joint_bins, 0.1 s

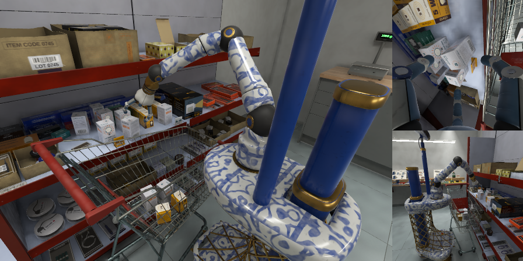R joints 27 45 57 102 -74 34 -67, 638 155 971, 51 16 -85, -65 71 -26, 99, tips 0 -58 147, 50 29 147, -50 29 147. Torso joints 544. Base. Camera -211 607 1413, 60 -62 -50, -70 -71 5

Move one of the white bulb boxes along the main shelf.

128 128 128 128 128 128 128 179 128 128 128 128 128 128 128 128 128 128 128 128 128
